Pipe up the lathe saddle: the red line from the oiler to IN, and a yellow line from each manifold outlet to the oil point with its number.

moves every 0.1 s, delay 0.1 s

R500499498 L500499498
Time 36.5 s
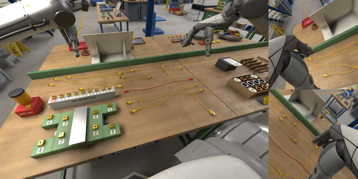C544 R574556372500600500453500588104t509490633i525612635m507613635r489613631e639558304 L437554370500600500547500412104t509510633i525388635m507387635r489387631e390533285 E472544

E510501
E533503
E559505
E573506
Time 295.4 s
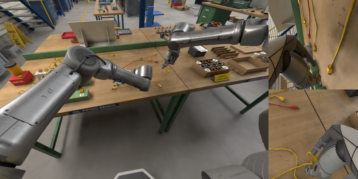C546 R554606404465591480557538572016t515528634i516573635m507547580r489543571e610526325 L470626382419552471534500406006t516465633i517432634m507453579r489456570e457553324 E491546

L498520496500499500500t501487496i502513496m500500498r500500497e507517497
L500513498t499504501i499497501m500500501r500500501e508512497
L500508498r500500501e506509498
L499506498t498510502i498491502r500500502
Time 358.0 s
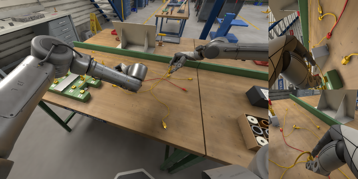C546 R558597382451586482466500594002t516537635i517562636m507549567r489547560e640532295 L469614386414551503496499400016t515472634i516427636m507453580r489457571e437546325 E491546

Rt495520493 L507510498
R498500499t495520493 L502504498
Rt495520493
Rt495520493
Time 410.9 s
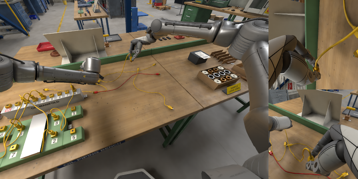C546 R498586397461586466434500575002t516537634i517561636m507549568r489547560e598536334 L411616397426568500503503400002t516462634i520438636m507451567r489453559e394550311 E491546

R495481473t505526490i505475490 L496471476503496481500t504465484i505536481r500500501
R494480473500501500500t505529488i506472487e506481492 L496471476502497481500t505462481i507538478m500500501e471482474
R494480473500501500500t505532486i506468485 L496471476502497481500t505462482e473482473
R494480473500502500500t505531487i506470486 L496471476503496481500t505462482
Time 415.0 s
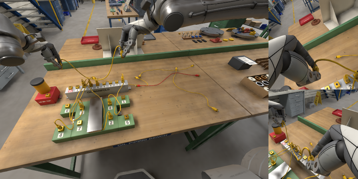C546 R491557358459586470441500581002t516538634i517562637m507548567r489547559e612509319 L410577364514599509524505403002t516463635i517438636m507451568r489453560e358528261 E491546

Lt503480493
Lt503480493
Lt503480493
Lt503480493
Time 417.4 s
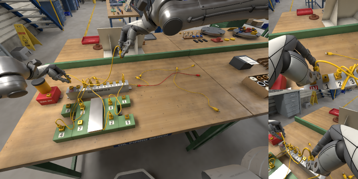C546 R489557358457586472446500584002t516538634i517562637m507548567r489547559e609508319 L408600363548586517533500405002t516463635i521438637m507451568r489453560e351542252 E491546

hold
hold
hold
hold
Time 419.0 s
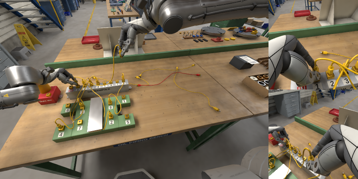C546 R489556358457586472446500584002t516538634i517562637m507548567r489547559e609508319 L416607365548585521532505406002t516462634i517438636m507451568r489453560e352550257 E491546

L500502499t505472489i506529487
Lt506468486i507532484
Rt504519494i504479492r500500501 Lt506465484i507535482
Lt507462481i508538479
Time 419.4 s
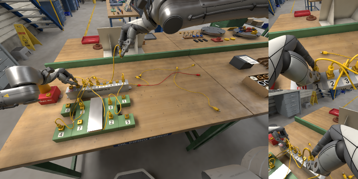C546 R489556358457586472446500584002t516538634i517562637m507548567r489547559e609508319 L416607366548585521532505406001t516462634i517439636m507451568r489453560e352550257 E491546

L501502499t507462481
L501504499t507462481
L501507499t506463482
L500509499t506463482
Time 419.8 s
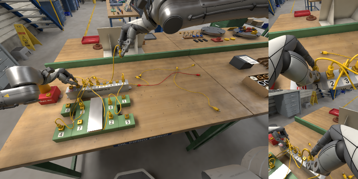C546 R489556358457586472446500584002t516537635i519562637m507548567r489547560e609508319 L416608366548585521532505406001t517462634i517438636m507451568r489453560e352551257 E491546

L500511499t506463482
L500512499t506463482
L500514499t505463482i508539478
L500514499t505463482
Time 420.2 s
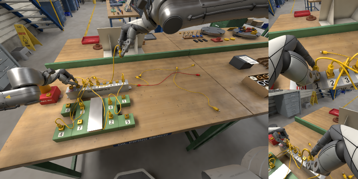C545 R489556358457586472446500584002t516537635i519562637m507548567r489547560e608508320 L415609366548585522532506406001t517461634i517438636m507451568r489453560e351552257 E491546

Rt505519493 Lt505463482
Rt505519493 Lt505463482
Rt505519493 Lt505463482
Rt506519494 Lt505463482
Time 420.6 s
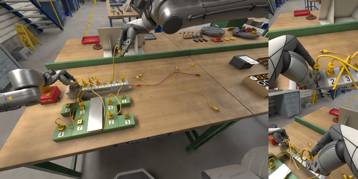C545 R489556358457586472446500584002t516537635i519562637m507548567r489547560e608508319 L415610366548585521532506406000t517461634i517438636m507451568r489453560e352553257 E491546

Rt506519494 L500504499t505463482
Rt506519494 L500501499t503471488i505530486
Rt506519493 L500500499t501490497i502511496
Rt506520493 Lt500500499i500499500
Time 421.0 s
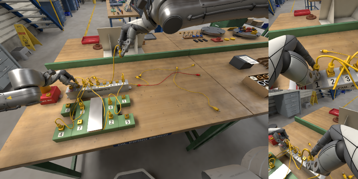C546 R489556358457586472446500584002t516537635i519562637m507548567r489547560e609508319 L415610366548585521532505406001t517462634i518439636m507451568r489453560e352553257 E491546

Rt506520493 Lt500500499
Rt507519493 Lt500500499i499500500
Rt507519493 Lt500501500i500500499
Rt507519493 Lt500502500i500498499
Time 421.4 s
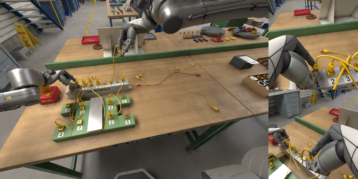C546 R489556358457586472446500584001t516538635i519562637m507548567r489547560e609508319 L415610365548585521532505406004t516464634i517436637m507451568r489453560e352552257 E491546

Rt507519493 Lt499506500i499493499m500501503r500501503
Rt507519493 Lt499506500m500501504r500501506
Rt507519494 Lt499503501i499496500m500501508r500501506
Rt507519494 Lt500499500m499500505r500501506
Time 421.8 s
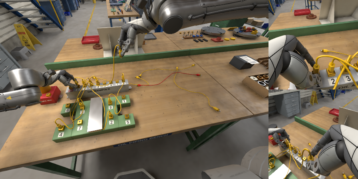C546 R489556358457586472446500584002t516538634i519562637m507548567r489547560e609508319 L415610365548585521533505406012t515469634i517431635m507452571r489454564e352552257 E491546

Rt508519493 Lt500498500i500501500m499499504r500502505
Rt508520493 Lm500500502
Rt508520493 Lm500500502r500501502
Rt508519493 Lm500500502
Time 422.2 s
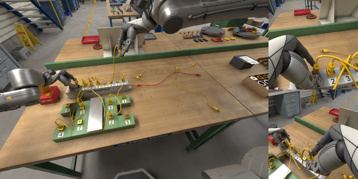C546 R489556358457586472446500584001t516538634i519562637m507548567r489547560e609508319 L415610365548585521533505406011t515468634i517430636m507452577r489457571e352552257 E491546

Rt508519493 L501497499m500500502
Rt508519493 L503486498m500500502
Rt509519493 L504477498
Rt509519493 L504482498m500500501
Rt509519493
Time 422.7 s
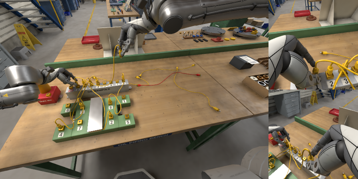C546 R489556358457586472446500584001t516538634i519562637m507548567r489547560e609508319 L416605365548585521533505406011t515468634i517430636m507452579r489457571e352550256 E491546

Rt509519494 L501499499
Rt509519494 Lt500499500i500502500
Rt509519493 Lt500496500i500505500
Rt509520493 Li500505500
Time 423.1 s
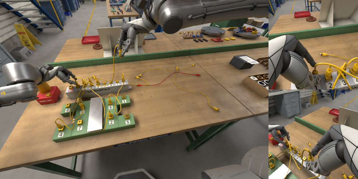C546 R489556358457586472446500584002t516537634i519562637m507548567r489547560e609508319 L416604365548585521533505406010t515468634i517431636m507453580r489457571e352549256 E491546

Rt509520493 Lt501496500i501506500
Rt509519493 Lt501496500
Rt509519493 Lt500498500i500501500
Rt509519493 Lt501494498i501508497r500500499
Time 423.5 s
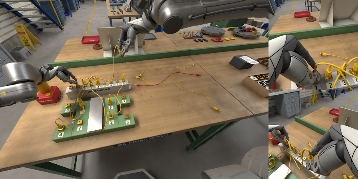C546 R489556358457586472446500584001t516538634i519562637m507548567r489547560e609508319 L416604365548585521533505406002t516463634i517438636m507452580r489457571e352549256 E491546

Rt509519494 Lt500500501i499500500r500500501
Rt509519494 Lt500498499i500503499r500499500
Rt509519493 L501500499t501487496i502512496m500500498r500500498
Rt509520493 L501502499t502477491i504523490m500500496r500500497
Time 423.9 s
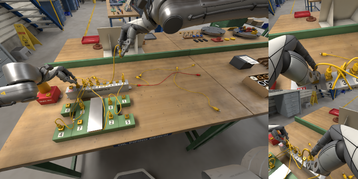C546 R489556358457586472446500584002t516537634i519562637m507548567r489547560e609508319 L416604365548585521533505406000t517461634i517440635m507452580r489456572e352549256 E491546

Rt509520493 L500503500t502480493i504519492r500500497
Rt509519493 L499503500t501483494i502516493m500500497r500500497
Rt509519493 L499504500t501487495i501512495m500500497r500500497
Rt509519493 L499504500t501490497i502509497m500500497r500500497
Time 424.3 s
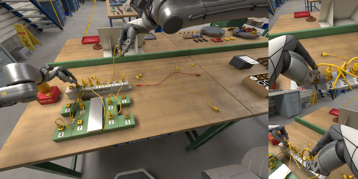C546 R489556358457586472446500584001t516538634i519562637m507548567r489547560e609508319 L416604365548585521532505406000t517459634i518443634m507452576r489456568e352549257 E491546

Rt509519494 L499504500t500493498i501506498m500500497r500499497
Rt509519494 Lt500494498i501505498m500500497r500499497
Rt509519493 Lt500495499i500504499m500500497r500499497
Rt509520493 Lt500496499i500503499r500499498
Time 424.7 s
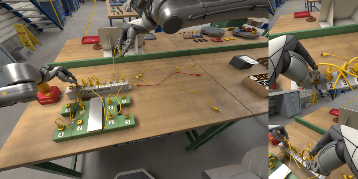C546 R489556358457586472446500584002t516537634i519562637m507548567r489547560e609508319 L416604366548585521532505406000t517460634i518442634m507452572r489455564e352549257 E491546

Rt509520493 Lt501493498i501506498
Rt509519493 L498505500t500494498i501505498
Rt509519493 L497505500t500496499i500503499
Rt509519493 L497507499t500496499r500500501
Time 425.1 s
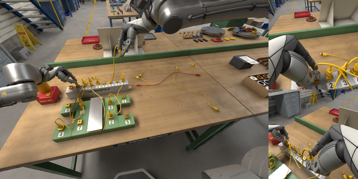C546 R489556358457586472446500584001t516538634i519562637m507548567r489547560e609508319 L416605366548585521532505406000t517460634i518442634m507452570r489454562e352549257 E491546

Rt509519494 L499510499t500492498i501507498
Rt509519494 L500512499t501491497i502509497r500499499
Rt509519493 L500514500t500491498m500499499
Rt509520493 L500516500t500493498i501508497m500499498
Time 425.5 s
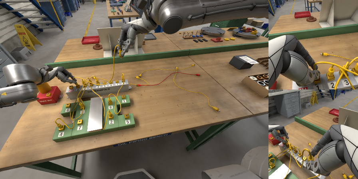C545 R489556358457586472446500584002t516537634i519562637m507548567r489547560e608508320 L415605366548585521532506406000t517459633i518441635m507452570r489454562e351550257 E491546

Rt509520493 L500518500t500493498
Rt509519493 Lt500495499i500507498
Rt509519493 L498515499t500494499
Rt509519493 Lt500491497i501510496
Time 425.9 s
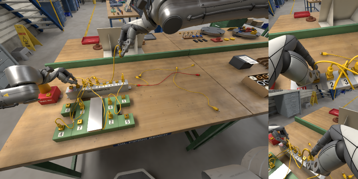C545 R489556359457586472446500584001t516538634i519562637m507548567r489547560e608508320 L415606367548585522532506405000t517458633i518441635m507451568r489453561e351551258 E491546

Rt509519494 Lt500493498i501509497r500500499
Rt509519494i501480492 L498513500t500495499i501507498
Rt508518494i501481492 L498506499t499499500i500503499m500500502r500501502e502498503
Rt508517494i502483493 L498499499t499505501i499494500m500501504r500501506
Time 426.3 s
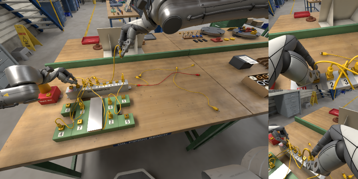C545 R489557359457586472446500584002t516537635i517562636m507548567r489547560e608508320 L415606366548585521532506405000t517459633i518441635m507451568r489454560e351551258 E491546

Rt508517494i503484494 L498498499t498510501i498489500m500501510r500504508
Rt508516495 L498498498t498510501i498488501m500501506r500503508
Rt508515495 L498494497t499509500i499493500r500501505
Rt507515495 L497490497t500503500i500498500m499500502
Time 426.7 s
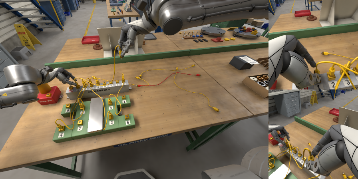C546 R489557358457586472446500584002t516538634i517562636m507548568r489547560e609508319 L415606365548585521533504406011t515469634i516430635m507453576r489458570e352550256 E491546

Rt507515495 L494483496
Rt507515496i502484495 L490478494500500501500t500499500m500500502
Rt507515496 L489472494498500503500m500500502
Rt507515496 L489468494496499506500
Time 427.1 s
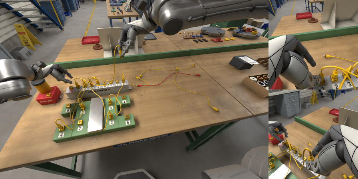C546 R489557358457586472446500584002t516537634i517562637m507548567r489547560e609508319 L411599364547586521533505406013t515470634i517429635m507453578r489457571e351545253 E491546

R502500499t507515495 L490464495495499510500
R502503499t507515495 L491462495493500514500m500500501
R501512499t507515495 L492466495492500516500
R500522498t507515495 L493472495492500517500
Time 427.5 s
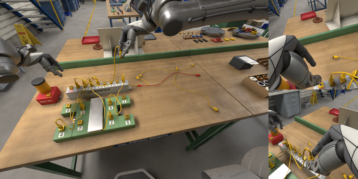C546 R489558358457586472446500584002t516538635i517562637m507548567r489547560e609509319 L406584362532594513533502406013t515470634i517429635m507453580r489457571e352534252 E491546

R499534497t507514495 L493481496492500517500e508485517
R498544497t507514495 L493487496493500518500
R498550497t507514495 L493491496494500518500
R498551496t507515495 L493493496494500517500
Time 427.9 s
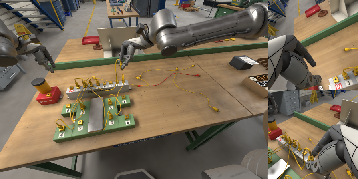C546 R488575357457586472446500584002t516537634i517562637m507548567r489547560e609516323 L401577359508600503533500406013t515470634i517429635m507453580r489457571e355528257 E491546

R499550496t507516495i503483494e500540513 L494494496494500517500
R499547497t507515496i503484494e499539511 L494494496494500516500
R498544497t507514496e498539510 L495494496495500515500
R498539497t507515496e497537508 L495495496496500514500
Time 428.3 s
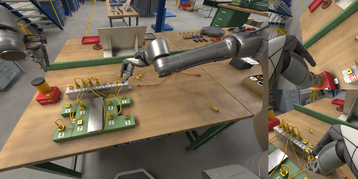C546 R487596356457586472446501584002t516537634i517562636m507548567r489547560e608533328 L397575357484599494533500406013t515470634i517429635m507453580r489457571e358525263 E491546

R499529497t507515495e498528505 L497497497497500510500
R500518498t507515495e498517503 L498498497498500506500
R500508499t507515495 L499498498499500503500
Rt507515496
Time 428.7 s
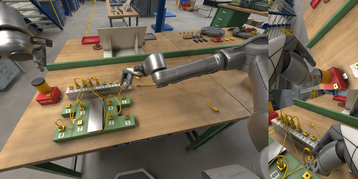C546 R486608356457586472446500584002t516537634i518562636m507548567r489547560e608545331 L394574356471595490533500406013t515470634i517429635m507453580r489457571e360524267 E491546

Rt507515496
Rt507515496
R501499499t507515495
Rt507515495
